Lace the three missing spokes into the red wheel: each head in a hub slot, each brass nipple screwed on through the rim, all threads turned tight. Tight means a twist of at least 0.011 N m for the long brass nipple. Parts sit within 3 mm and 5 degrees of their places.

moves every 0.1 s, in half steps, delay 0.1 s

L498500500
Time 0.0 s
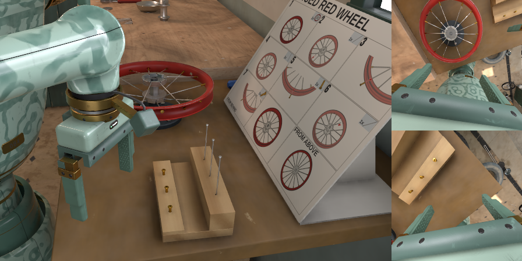C530 R470588362500600500461500408110e419533310 L459536437500600500462500408110e487501501

B498498502
R498498500 B492491505
B484483511
B477475516
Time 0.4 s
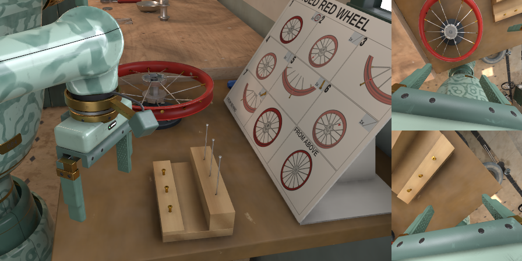C530 R468588361500600500462500407110e418533309 L456536437499600499463499407110e485501501

L494496499 B472469519
B469465522
B467464523
B468465523
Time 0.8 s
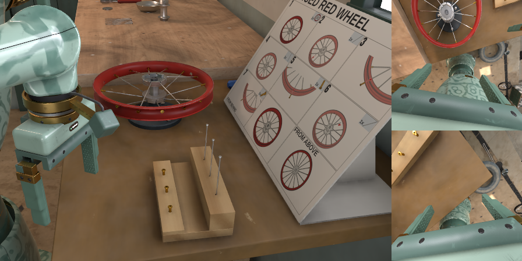C530 R456588359500600500468500405110e410533305 L439536434500600500468500405110e466501500

B471467521
B475472517
B481479513
B488488508
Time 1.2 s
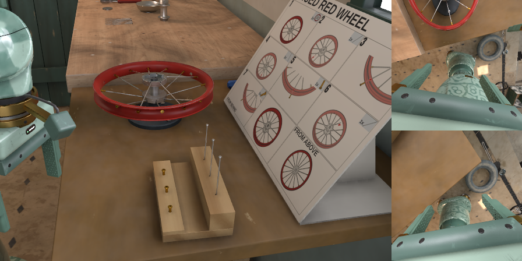C530 R444588356500600500474500404110e401533299 L423536429500600500474500403110e445501497

hold
hold
hold
hold
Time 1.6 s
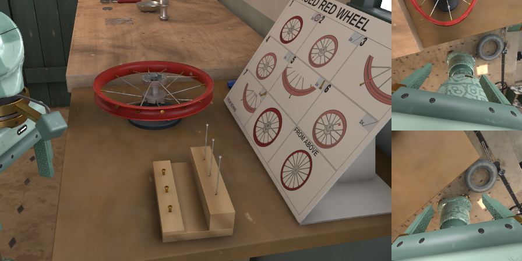C530 R442588356500600500475500403110e399533298 L421536429500600500475500403110e440501496

hold
hold
hold
R500498500502508498468 L509502502502492498460
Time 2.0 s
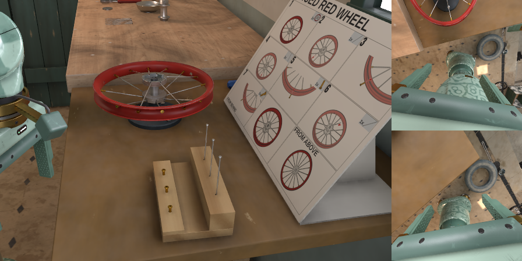C530 R442588356500600500475500403110e399533298 L421536429500600500475500403110e440501496

R502496500505516495460 L522506506505484493460
R506492499509530492460 L547516513507474486460
R510490498512542489460 L573528520509464482460
R514488497516550489473 L595542526507462482464
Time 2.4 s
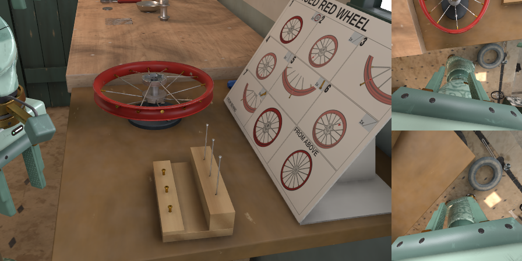C530 R443587356505600505459506409035e397535296 L428538431506600504490505401037e439501497

R519484494520554488500 L608550529507464482500
R525480493522556487500 L612554530507468482500
R527478491522556489500 L612554530505472483500
R528476488525556493500 L612554528502474481500
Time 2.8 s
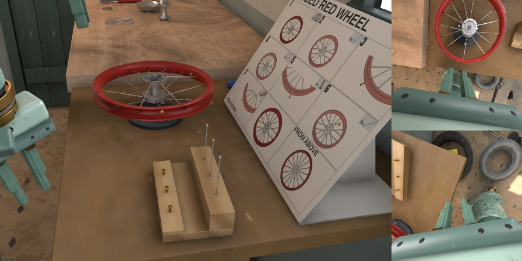C530 R448583354517597515428523435022e393539292 L451549437516598512516509402016e439505502

R532476485527554492500 L612556530502472481500
R535474483529554494500 L612558528502472481500
R537474482530552496500 L612558528502470479500
R537474482532550498500 L606554528502470477500
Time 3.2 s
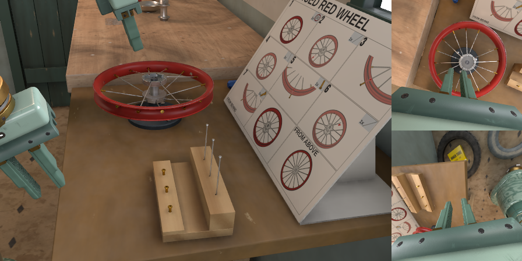C530 R455578351530592525410536475022e388544289 L475561444525595518537507408016e441511504

R536474485534550497500 L595550524500470478500
R535474483535550499500 L569538517498478482500
R535474483537550501500 L545526511499486486500
R534474485539548502500e492532502 L522512506500492492500
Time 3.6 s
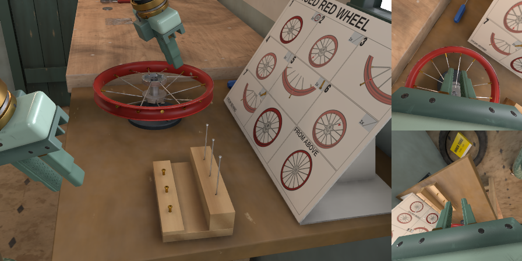C530 R464572347541584535409537519022e385548288 L493571449533591523555501417016e444518501

R532476485540546504500
R530480486542544504500
R526482489542542504500
R523484491540538506500
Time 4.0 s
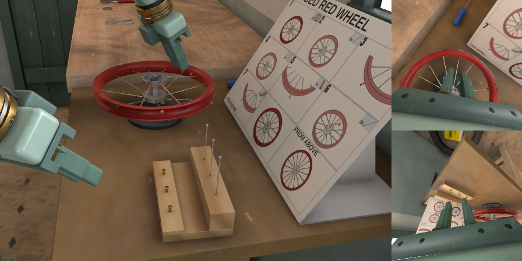C530 R471568344552574543421521558022e384554288 L495572449535591524557500418016e445519501

R519486492536532507500
R513492493527524505500
R507496496517514503500
R504498499508506500500
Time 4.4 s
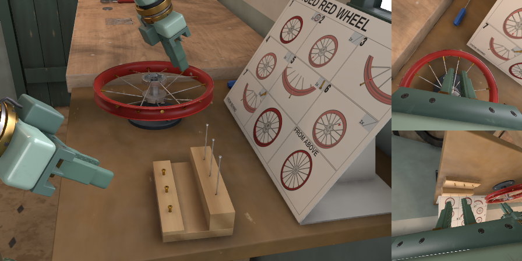C530 R474566342558566548435501576022e382560289 L495572449535590524557500418016e445519501

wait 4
R498498500
L498498500
hold
R498498500
hold
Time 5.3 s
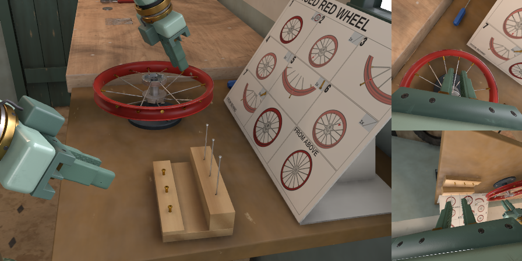C530 R475565342559565549436500577022e382561289 L495572449535590524557500418016e445519501

R498498500
L498500500500500500497
L500508500498500500500
L500520498
L500526498498500500497
L497528496500502500496e504524501
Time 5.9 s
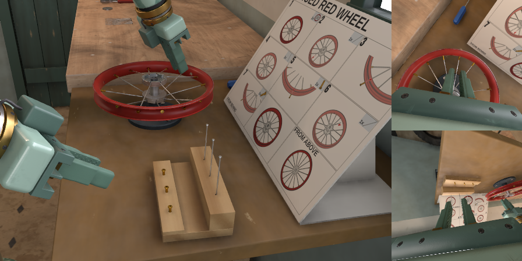C530 R474565342559565549436500577022e382561289 L495574449535591524557500418013e445520501

L495522497
L496514499
L496506501498496500500
L497502505498492500500
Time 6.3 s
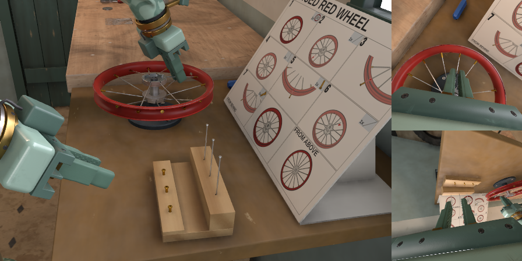C530 R475565342559565549436500577022e382561289 L495579448535591523557500418008e446524501

L495500505500490500500
L495498505500488500500
L493498507500484500500
L492498510500478500500
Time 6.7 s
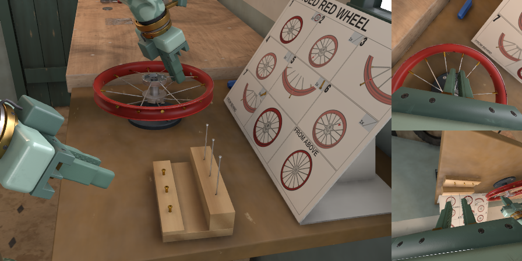C530 R475565342559565549436500577022e382561289 L494579449533591525562499422008e446524501

L488498511500474500500
L486498511500470500500
L484498513502464500500
L480498514502460500500
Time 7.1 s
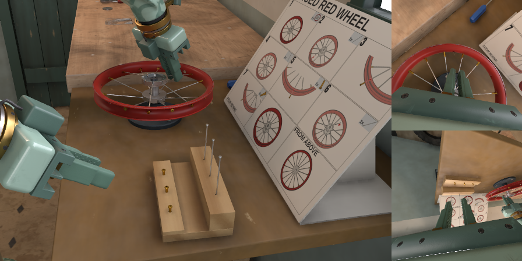C530 R475565342559565549436500577022e382561289 L492579451527591531576499435008e446523499

L478498513500456500500
L474500513500454500500
L472500512500452500500
L471500508500450500500
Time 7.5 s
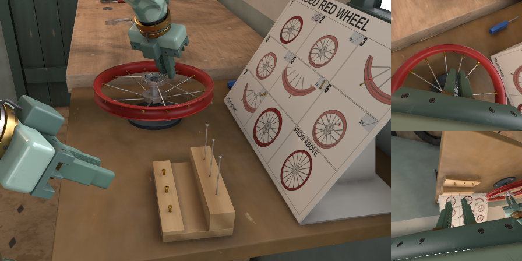C530 R475565342559565549436500577022e382561289 L487579454516591538593500463008e447523498

L472498504500450500500e504494487
L472498504500452500500
L474498501500454500500
L475500499500458500500
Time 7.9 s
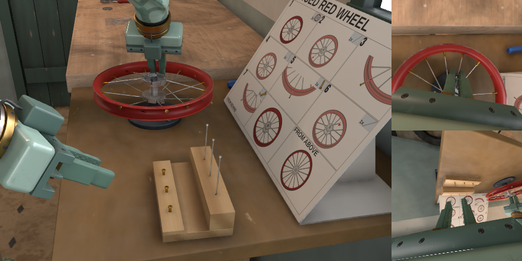C530 R475565342559565549436500577022e382560289 L481579455501591541600500499008e447522496

L479498496500462500500e501498496
L479498496502468500500e501492494
L483498497500474500500
L487500496500478500500
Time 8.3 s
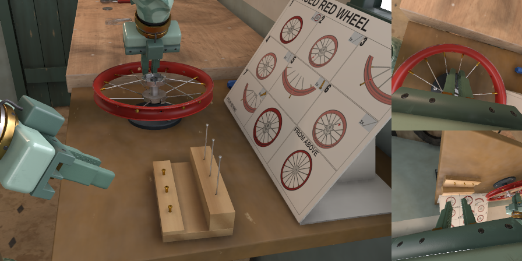C530 R475565342559565549436500577022e382561289 L477579454489591540596500528008e447522495

L489500498500482500500
L491498496500486500500
L493498497500488500500
L494500499500492500500
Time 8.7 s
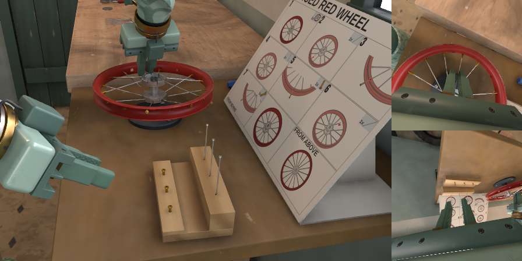C530 R475565342559565549436500577022e382560289 L475579454483591538591500541008e448523495

L496500499500496500500
L498498500
L500492500
L500482500498500500509
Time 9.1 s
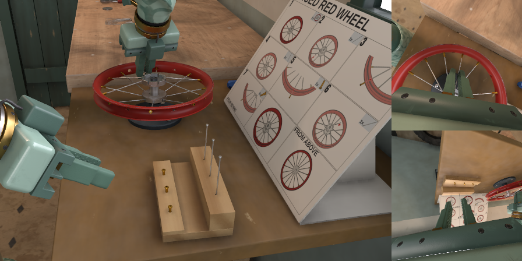C530 R475565342559565549436500577022e382560289 L474579453481591537589500545008e448523495

L499468496495500497500
L502456491489500494511
L511452475475500489500
L520452455460502484500
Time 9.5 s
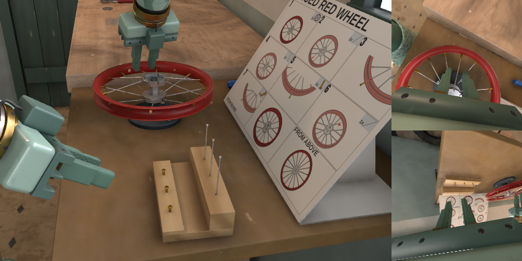C530 R475565342559565549436500577022e382560289 L474573452483593533589500545025e447520496

L530460429451502479500
L542466404446500476500
L548476386444500475500
L553484377446502474500e516562470
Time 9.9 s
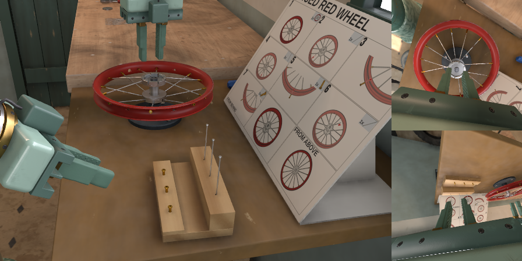C530 R474565343559565549436500577022e382560289 L481564438498600501590501544025e447524499

L554492373446502476500
L553500371446502476500
L552508373446502474500
L551512379445500472500
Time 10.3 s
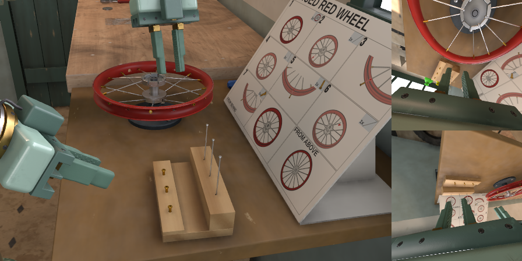C530 R474565342559565549436500577022e382560289 L493562411515592463591502542025e450537491

L545520397448500474500
L534526418452500477500
L521526445466500482500
L510522467480500490500
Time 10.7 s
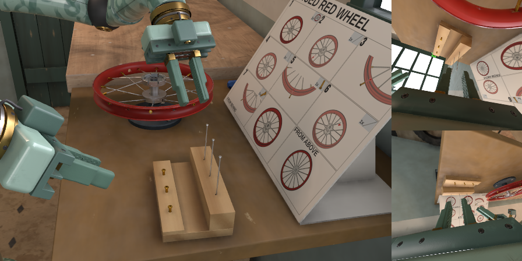C530 R475565342559565549436500577022e382560289 L503566389530568433591501541025e449555483

L503512485
L499504496
L498500500500500498500
hold
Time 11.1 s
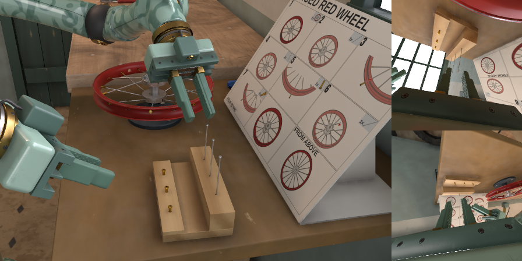C530 R475565342559565549436500577022e382560289 L505569385532560427591501541025e448560482

hold
hold
Le504486507
Le507468517
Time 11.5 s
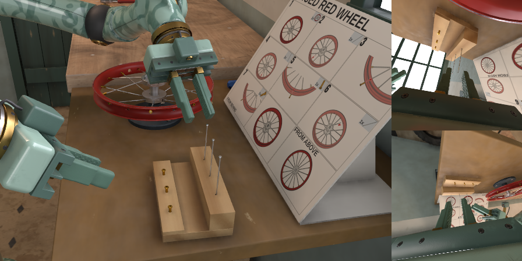C530 R474565342559565549436500577022e382560289 L504569385533560427591500541025e448560482

Le508458519
Le508456519
Le507456515
hold
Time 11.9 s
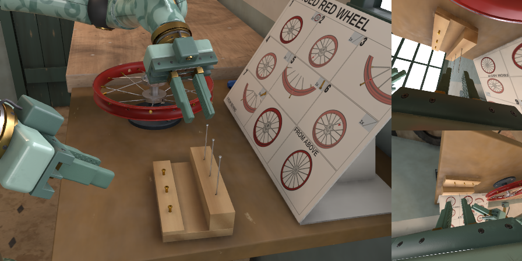C530 R474565342559565549436500577022e382560289 L504569385533560427591500541025e449553485

hold
hold
hold
L501510496
L504522491500500500492
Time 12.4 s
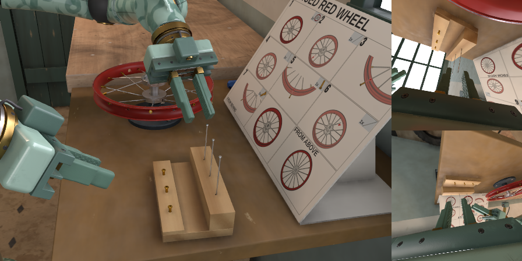C530 R475565342559565549436500577022e382560289 L504569385533560427591500541025e450550486

L509536486
L513546481500500500496
L511544482
L507534484
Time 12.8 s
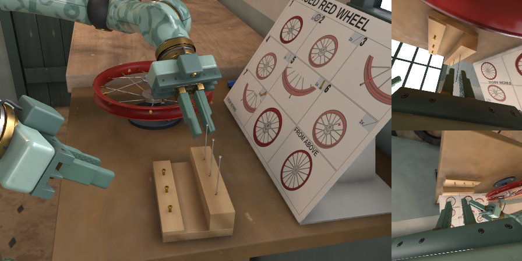C530 R474565342559565549436500577022e382560289 L507576382533560427591500541013e450553483

L504522489
L501510496
L500504498
hold
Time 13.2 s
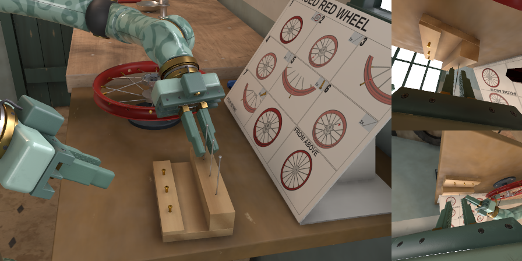C530 R475565342559565549436500577022e382560289 L508582380533560427591500541013e449556480

hold
L500498500500500500487
hold
hold
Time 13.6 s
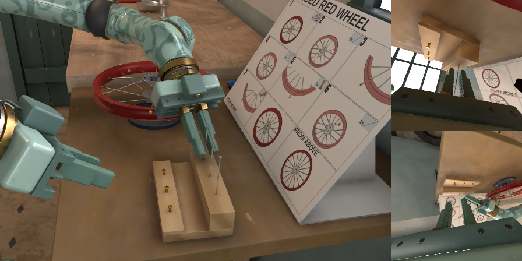C530 R474565342559565549436500577022e382560289 L508582379533560427591500541007e449556479

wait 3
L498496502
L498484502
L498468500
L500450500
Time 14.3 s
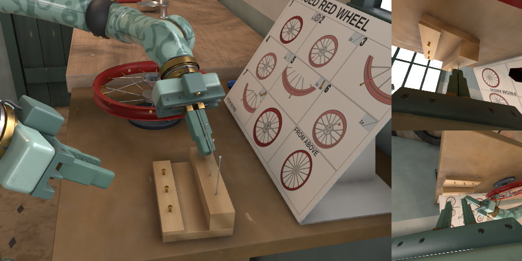C530 R475565342559565549436500577022e382560289 L508581380533560427591500541000e450555479

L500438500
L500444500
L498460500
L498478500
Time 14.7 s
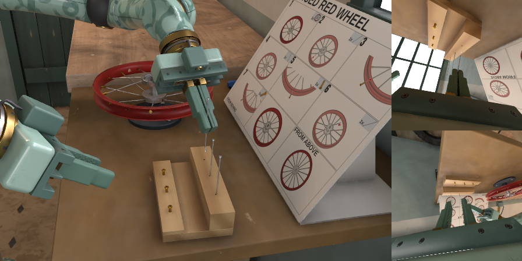C530 R474565342559565549436500577022e382560289 L508569380533560427591500541000e451549479

hold
hold
hold
L498494502499496506500
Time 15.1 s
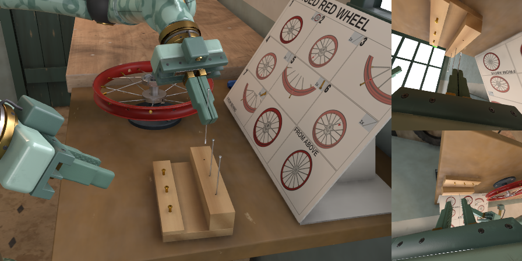C530 R475565342559565549436500577022e382560289 L508567379533560427591500541000e451548479

L497486505497490515500
L494480509495482527500
L489476515494476540500
L486476519495472548500
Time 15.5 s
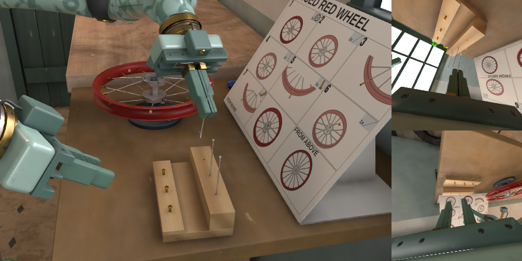C530 R474565342559565549436500577022e382560289 L507564381530563428586515549000e451546479

L480480524496468552500
L477484529496466552500
L476484533498464549500
L473488536500464549500
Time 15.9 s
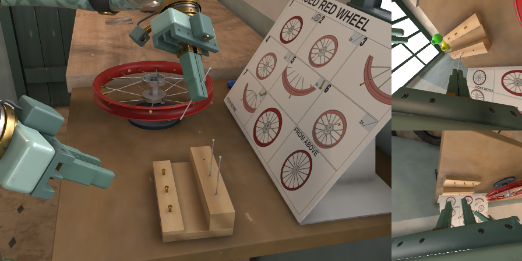C530 R475565342559565549436500577022e382560289 L503560386521570432560546566000e452542481

L471490538500462549500
L470492543502462549500
L468496543504462548500
L468500545504460548500
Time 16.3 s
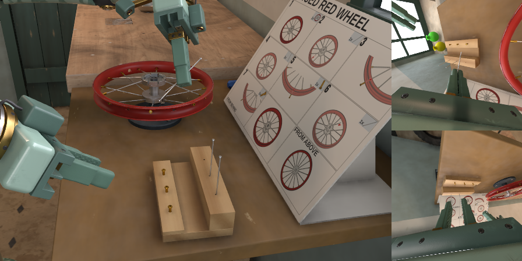C530 R475565342559565549436500577022e382560289 L497558395513576437519561577000e451540486

R500500502 L466502546506458548500
R507504507 L467504548507458545500
R517510515 L467506548509458545500
R532520526 L466510546509458545500
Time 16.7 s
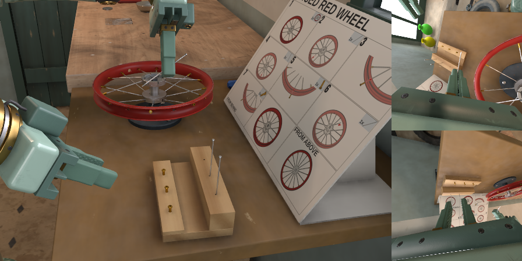C530 R476566343559565549436500577022e382561290 L490559405504582442473556578000e449539492

R546528536500502498500 L468512543511458543500
R555536542 L470514543513456542500
R556540544 L469516541515456542500e491494524
R549540539 L471520538514456540500
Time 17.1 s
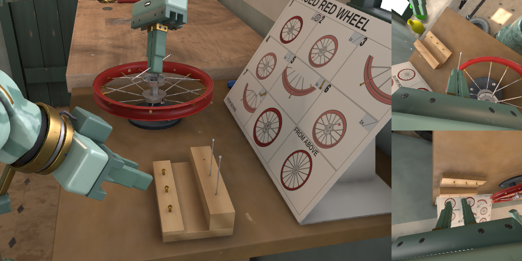C530 R486573351559564548437500577022e390563297 L483562414495586449433535566000e448539498

R537538529 L475522536516456538500
R522536518 L476532531515460534500
R512532510 L479538529514466528500
R505522505 L484536522510476518500
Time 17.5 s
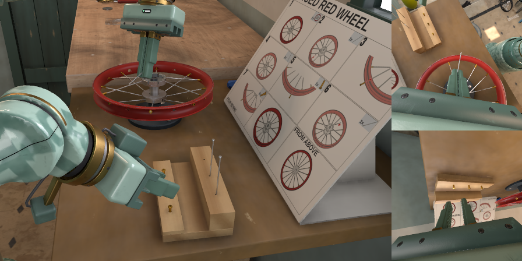C530 R493581357559564548437500577022e396567304 L478568422486588455410508543000e446540503

R503514504 L489530515506488509500
R500506502 L493516506503496504500
hold
hold
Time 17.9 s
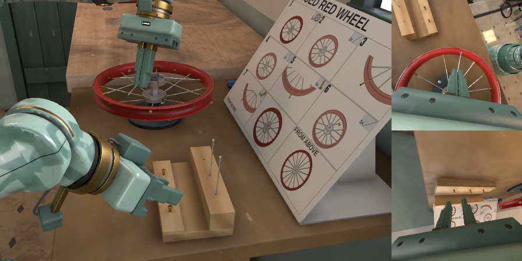C530 R494584358560564548437500578022e396568305 L476574424484589457406500535000e444543505

hold
R500502500 L498504502
R500504500500500500496 L499508504502500500500
R500510500 L499514504
R500512500500500500495 L499516504502500498500
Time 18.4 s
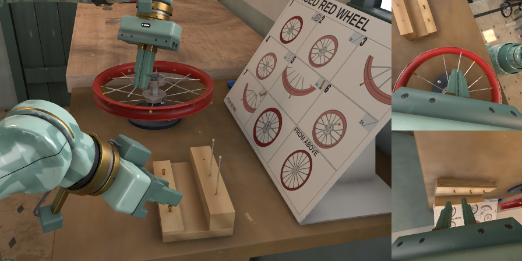C530 R494585358560564548437500578021e396569305 L476575424484589458406500535000e444543505

R500514502 L501518504
R501514504 L501514504
R501514504 L501512504
R500512502 L498508502
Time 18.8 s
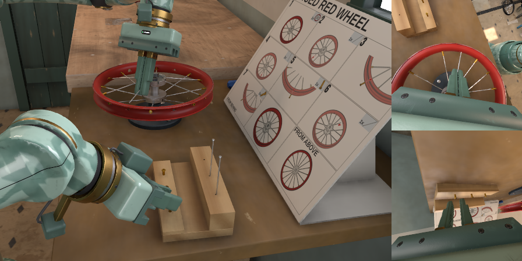C530 R495588358560564548437500578016e396570306 L476578425485590458406500535000e444545506

L498504502
R500502500500500500497 L498502500
hold
L500500500
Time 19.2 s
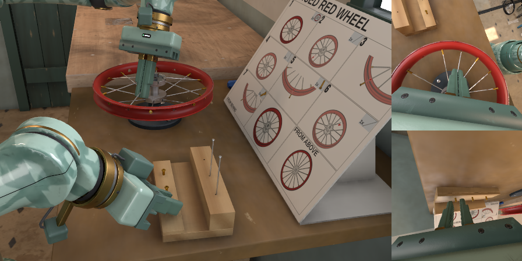C530 R495590358559564548437500578014e396571307 L476580426485590458406501535000e443546506

hold
hold
R498500500500500500488
hold
